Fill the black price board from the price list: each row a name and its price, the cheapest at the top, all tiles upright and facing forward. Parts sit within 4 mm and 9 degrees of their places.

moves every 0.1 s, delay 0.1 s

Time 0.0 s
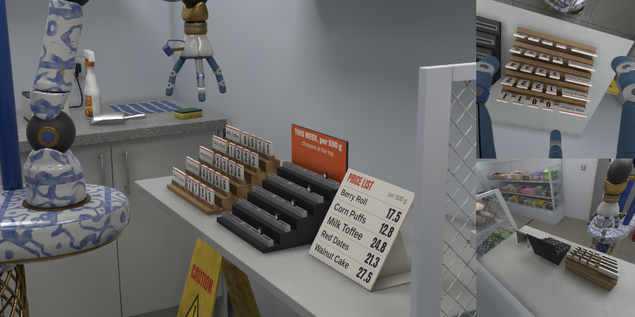C514 R475569719500600500483500598142t500418647i571541647m429541647e409499673

hold
B501495500
B505483500
B508470500
B510466500
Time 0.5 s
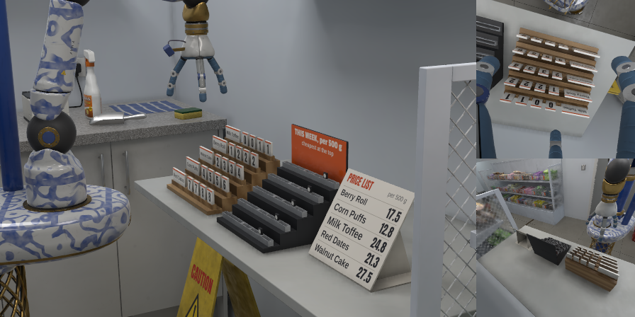C514 R478569713500600499482501598142t500418647i571541647m429541647e412499667

B508473500
B504487500
hold
hold
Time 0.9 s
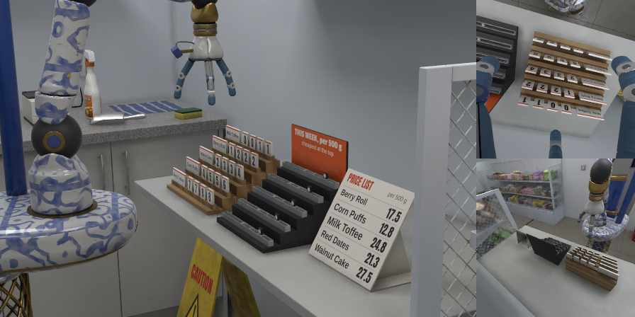C514 R482569706500600500483500598142t500418647i571541647m429541647e415499660

hold
hold
hold
hold
R499497502500503500500t500506500i495497500m505497500
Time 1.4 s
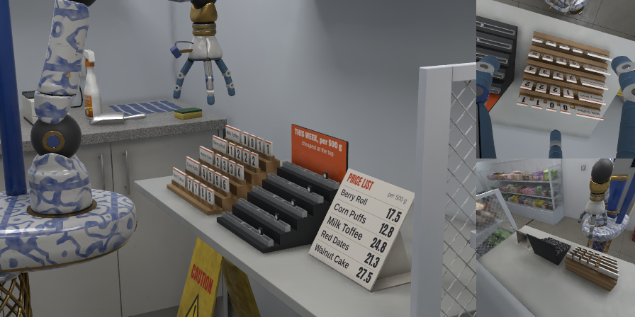C514 R481569706500600500483500598142t500418647i571541647m429541647e415499660

R498496505500506500500t500512500i490494500m510494500
R497498509500509500500t500511500i490494500m510494500
R497502512501512500500t500509499i491495499m509495499
R497504514501514500500t500506500i491495500m509495500
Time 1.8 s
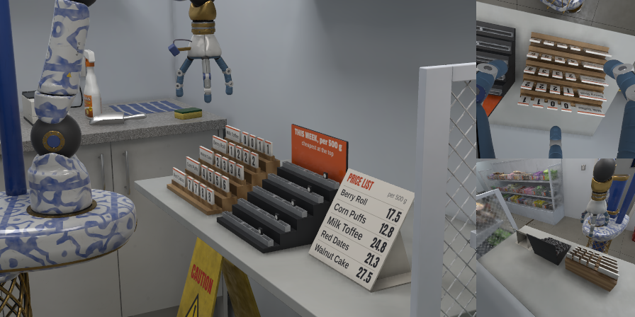C514 R481568708500600500490500600126t500429647i561535647m439535647e415500661

R497505515501514500500t500505500i490495500m510495500
R498505515500514500500t500506500i490494500m510494500
R498506514500513500500t500507500i490494500m510494500
R499506513501513499500t500508500i490494500m510494500
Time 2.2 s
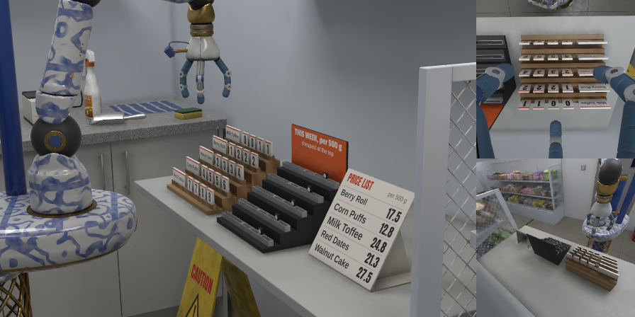C514 R479570715500600500510500599103t500437647i550529647m450529647e417500662

R499506513501513499500t500508500i490494500m510494500
R499506514501513500500t500508500i490494500m510494500
R499507514501513500500t500508500i490494500m510494500
R499507513501513500500t500508500i489494500m511494500
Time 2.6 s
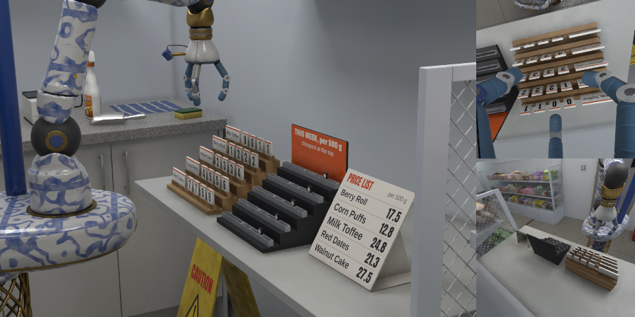C514 R479572720501600501529499596078t500447647i538522647m462522647e420501664

R498507513501512500500t500511500i489494500m511494500
R499507514500512500500t500512500i489494500m511494500
R499508514500512500500t500512500i489494500m511494500
R499508513501512500500t500512500i495497500m505497500
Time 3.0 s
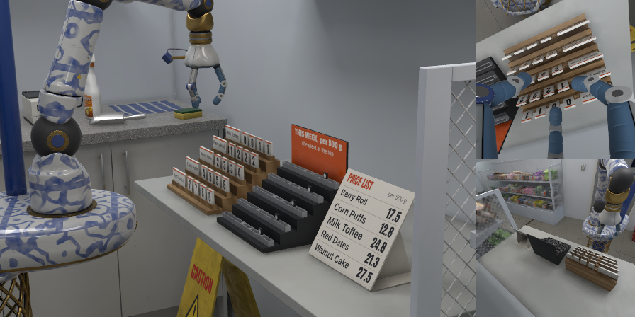C514 R478575726501600501546499589050t500460647i525515647m475515647e422502667

R499508512501512499500t500513500i495497500m505497500
R500507513501512499500t500513500m504498500
R500508513501512500500t500503499i494496498m506496498
R500509512501512500500t500511495i483490491m517490491
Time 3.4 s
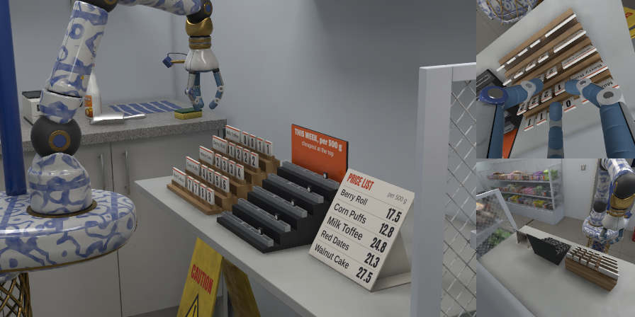C514 R478579732502600501561498579028t500476647i518511647m482511647e425503670

R500509512500511500500t500502499i499499499m501499499
R500509512500511500500t500508498i494496497m506496497
R500510512501511500500t500511496i490494494m510494494
R500510511501510499500t500499502i506504503m494504503
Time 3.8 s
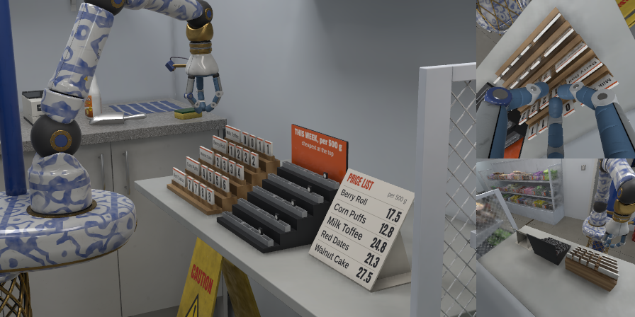C514 R478583737502600501574498568012t500482645i510506643m490506643e428505673

R500510511501509499500m490506505
R500511510500509500500
R500512509500509500500
R501512509501508500500
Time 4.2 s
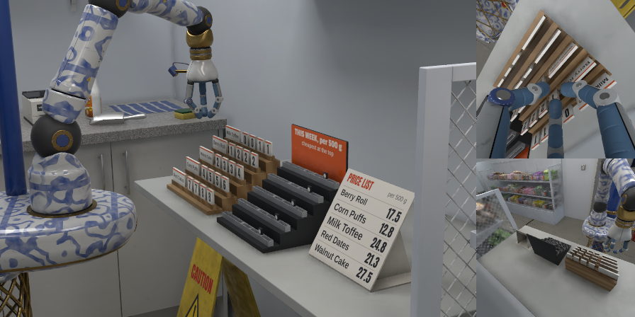C514 R478587741503600502582497557019t500482646i515509646m485508646e430507676

R500513508501507500500
R501514506500505500500
R501514505500504499500
R501514504500503499500
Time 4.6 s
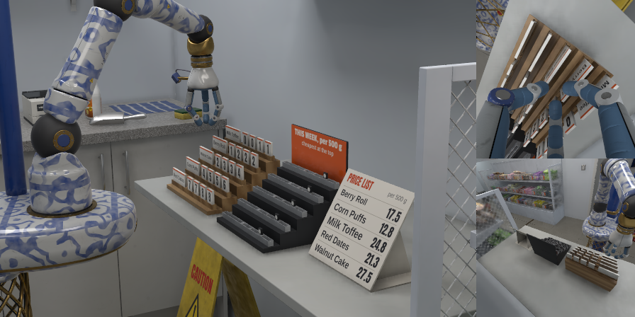C514 R478593745503600501588497548022t500481647i516510646m484509647e432509679

R500514503500503500500
R501515502
R501515501
R500513500
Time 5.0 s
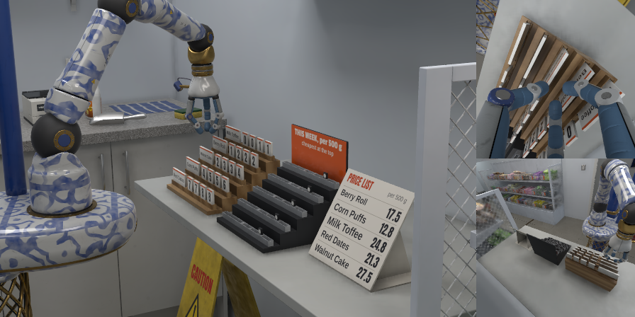C514 R479600746503600501590496544022t500481647i516510646m484509647e434511682

R499510500
R500505500
hold
hold
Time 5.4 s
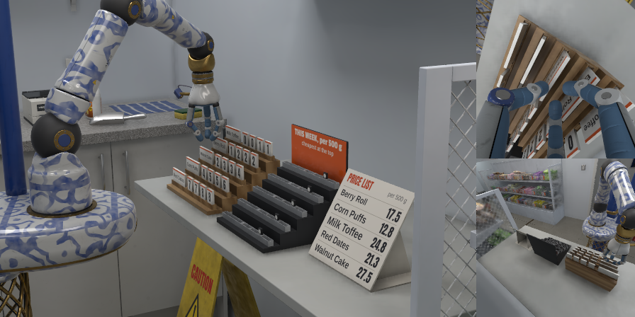C514 R479603746503600501590496544022t500481647i516510646m484509647e435511682

hold
R500504500501500499500
R500510500
R500516500
R500519500t500503500i498499500m502499500
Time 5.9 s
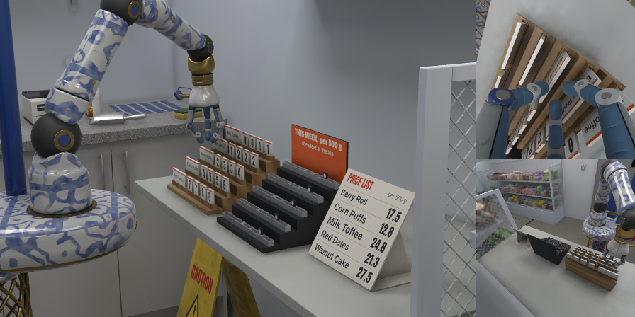C514 R479605746504600502590495544022t500481647i516510646m484509647e435511682

R500518500t500505500i496498500m504498500
R500514500t500505500m504498500
R500508500t500505500i496497500m505498500
R501504500t500505500i496497500m505498500
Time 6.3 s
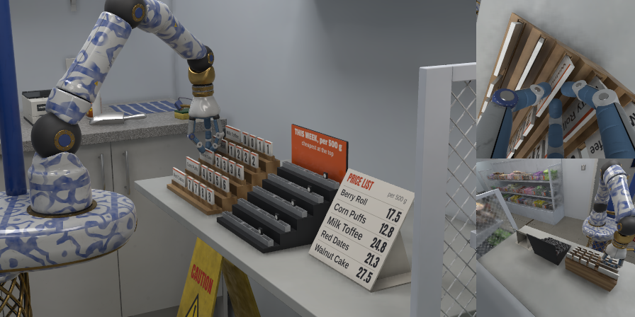C514 R479612746504600502590495544014t500486647i513508646m487508647e437513684

Rt500500499i496497500m505497500
R500501499t500499500i495497500m500499500
Ri495496499
Ri495496499
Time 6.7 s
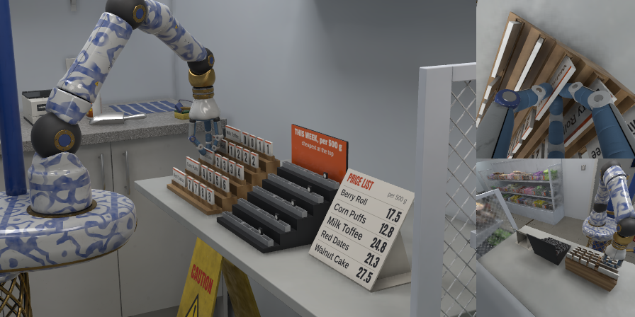C514 R479614746504600502590495544009t500486647i510506647m491506647e437513684

R500500500t500506497i493495496m507495496
R500499500t500518490i480487484m522487485
R500495500t500528482i469481471m532481473
R500490500t500530479i468480467m533481468
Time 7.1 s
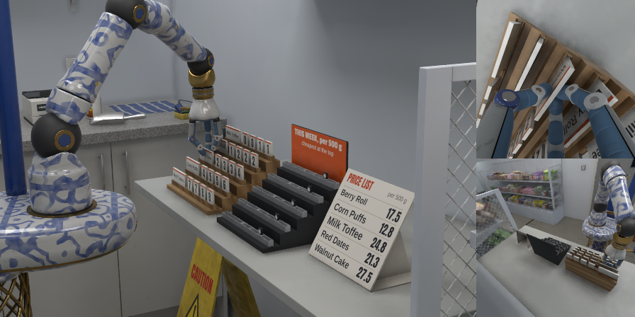C514 R479614746504600502590495544003t500487646i505504646m493504645e437513684

R500483499
R499477498t500529480m531481469
R498474490
R498475480
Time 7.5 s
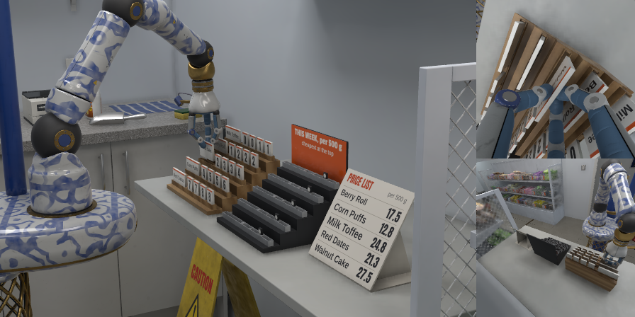C514 R479607746504600502590495544000t500488646i505504645m495504644e435511682

R501482465
R503491453
R505499447499501501500
R507503446
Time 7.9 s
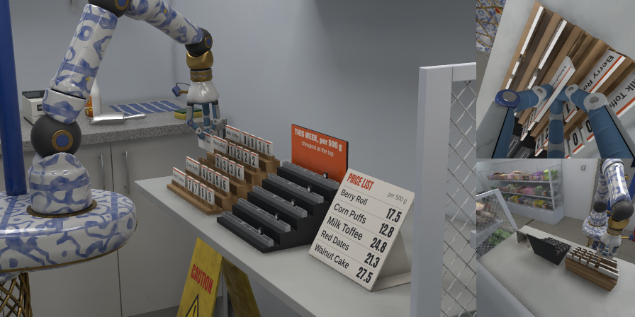C514 R479600733505600503590495544000t500488646i505504645m495504644e428505673

R509506445
R510508446499500501500
R511510446
R512511447
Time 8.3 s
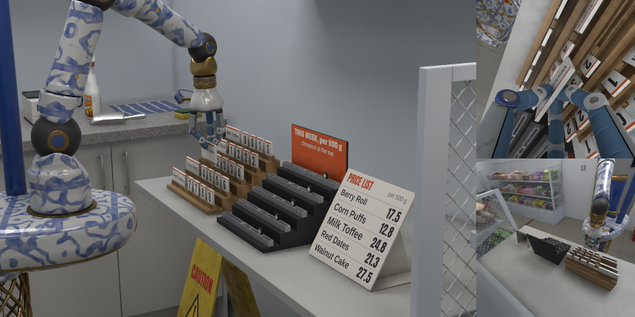C514 R483603707503600502590496544000t500488646i505504645m495504644e422502663

R512511447498500500500
R513512447
R514513448
R514515449499500501500
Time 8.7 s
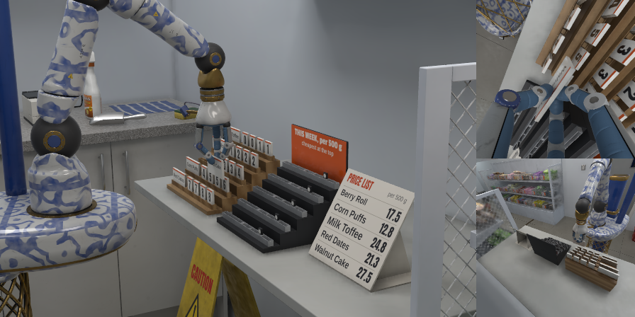C514 R488607688503600501590497544000t500488646i505504645m495504644e422501660

R516516451
R517518454498500500500
R516519463
R513519473499500500500
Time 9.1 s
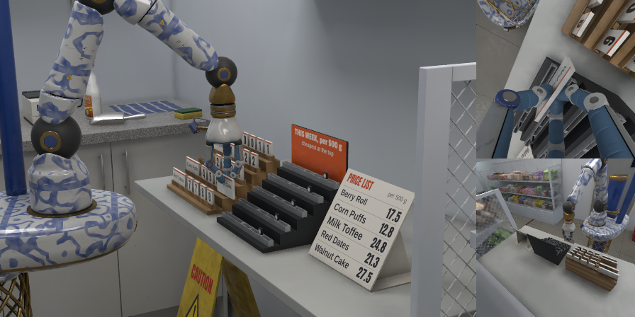C514 R494614667502600500590498544000t500488646i505504645m495504644e428503655

R508516486
R504511495
R501506500
hold
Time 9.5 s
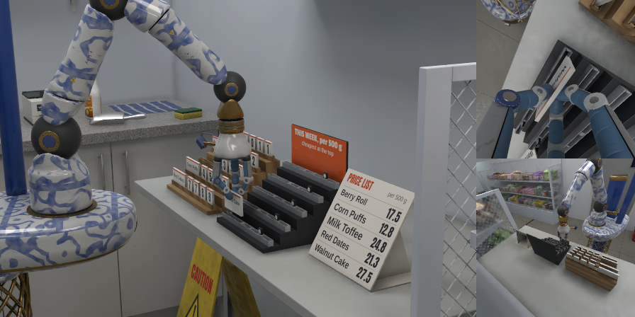C514 R498621660502600500590499544000t500488646i505504645m495504644e435506653

hold
R500499500
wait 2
R499501501500500501500
R498504502500500502500
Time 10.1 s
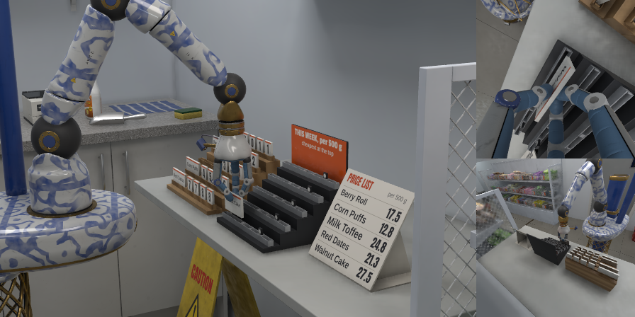C514 R498621660502600500590499544000t500488646i505504645m495504644e435506653

R499506502
R499507501t500522486i474484477m525485478
R499508500t500508496i490494494m509494494
R500508500t500499500i501500500m499500500
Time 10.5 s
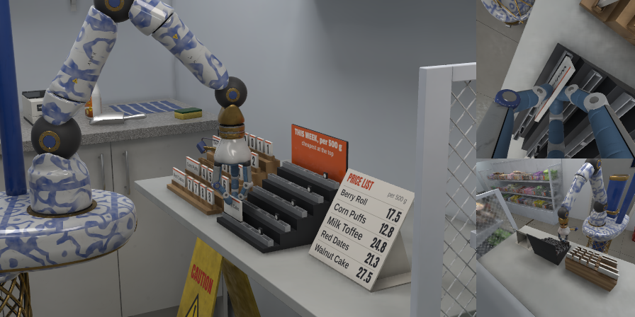C514 R497624661500600499590500544001t500488646i505504645m495504645e437507654

R500507500t500499500i501500500
R500505500t500499499i501501499m499501499
Rt500499499i501501499m499501499
Rt500495499i506503500m494503500
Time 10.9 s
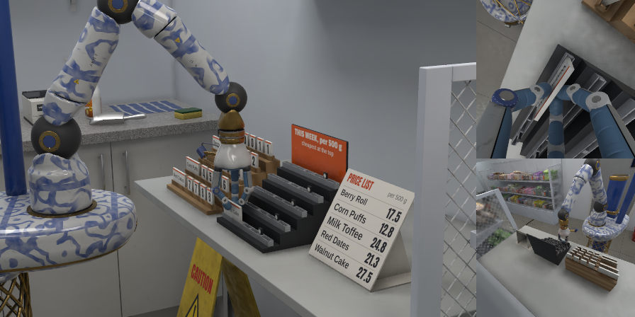C514 R497627661500600499590500544007t500485646i507506645m492506645e439508654

Rt500494500i508504500m493503501
Rt500496501i508503501m493503502
Rt500500501
hold
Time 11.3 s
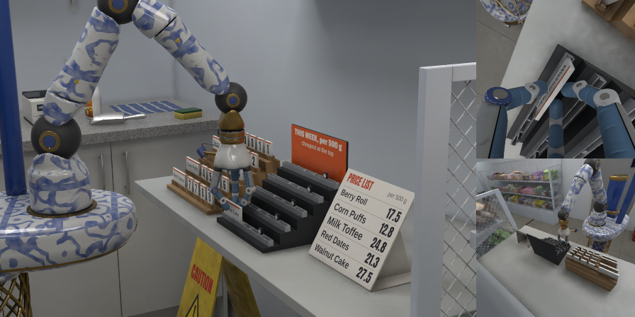C514 R497627661500600500590500544020t500480646i515509646m486509646e439508654

R500495500
R499490500m499500500
R499484501
R499479505
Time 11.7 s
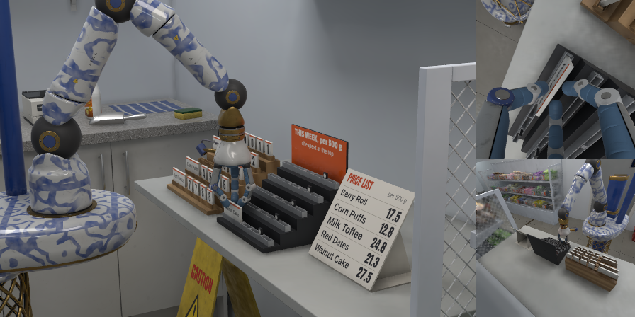C514 R497624661500600500590500544021t500481647i516509646m484509646e437507654

R498478516
R496479529501500500500
R494480541501500500500
R493480549501500499500
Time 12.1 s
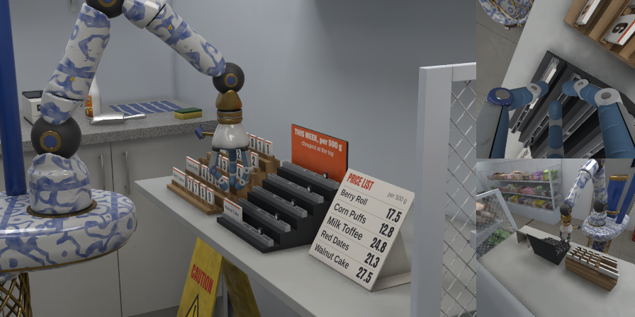C514 R496615669500600500590500544022t500481647i516509646m484509646e432505655

R493481552
R493482552501500499500
R493483553
R493484553501500499500
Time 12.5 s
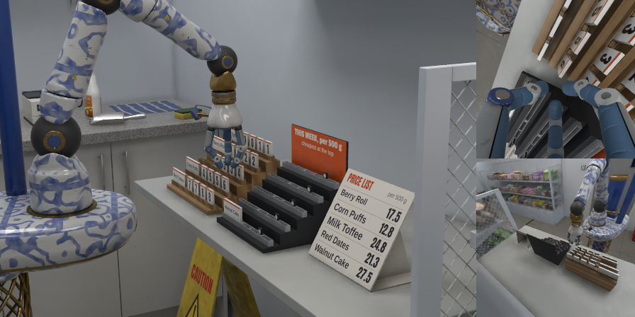C514 R493606693502600500590498544022t500481647i516509646m484509646e428503662

R492485553
R492487553501500499500
R493489551502500499500
R494492547
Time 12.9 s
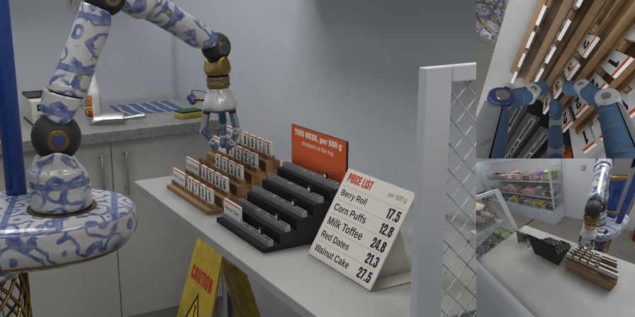C514 R490601713504600501590496544022t500481647i516509646m484509646e428504667

R494497538
R496504529501500499500e509506509
R498508516
R500509505
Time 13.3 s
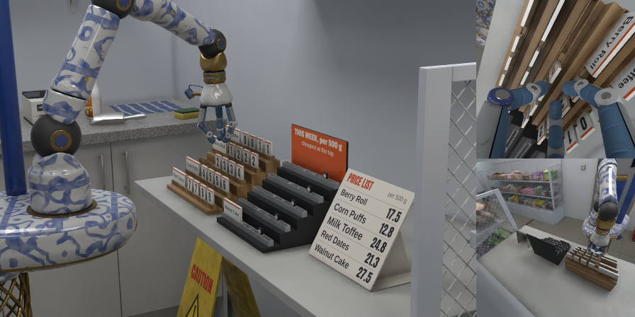C514 R488601728504600502590495544022t500481647i516509646m484509646e432507673

R500506501
hold
hold
hold
R499505499500499500500
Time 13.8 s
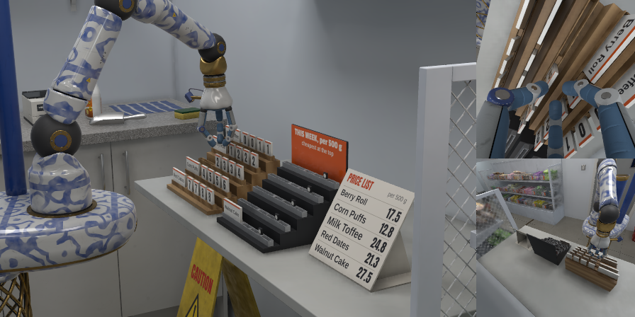C514 R488603728505600502590495544022t500481647i516509646m484509646e433508674

R499510499
R500516500
R500519500t500503500i498499500m502499500
R500518500t500505500i496498500m504498500
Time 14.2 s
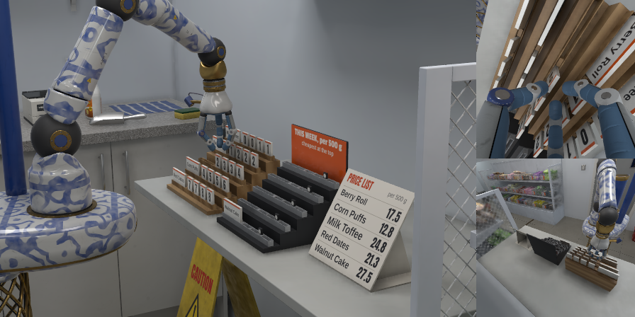C514 R488607728504600502589495544022t500481647i516509646m484509646e434508674

R500514499t500505500
R500509500t500505500i496498500m504498500
R500504500t500505500i496498500m504498500
R500501500t500501500i496498500m504498500
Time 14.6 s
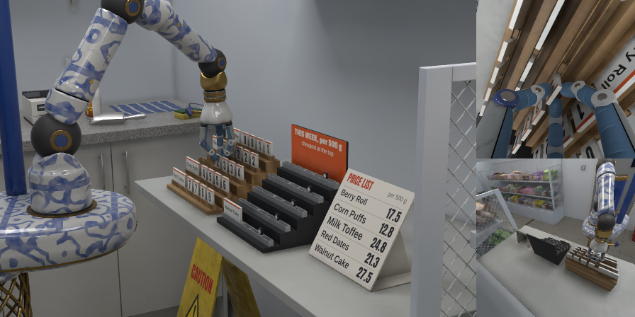C514 R488613728504600502589495544012t500486647i512507646m488507646e436510676

Rt500499500i496497500m504497500
Ri495496500m505496500
Rm505496499
Rt500502499
